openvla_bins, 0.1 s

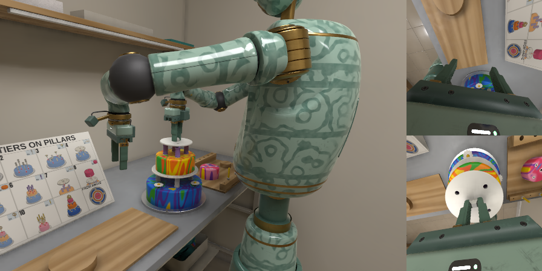R -107 10 1004, -6 98 21, 50 -15 85, 17. L -262 81 781, -7 98 20, -56 -21 80, 76. Base. Camera 1292, 6 -98 -21

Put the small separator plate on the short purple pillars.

127 130 128 128 128 128 0 128 128 128 128 128 128 175 128 128 128
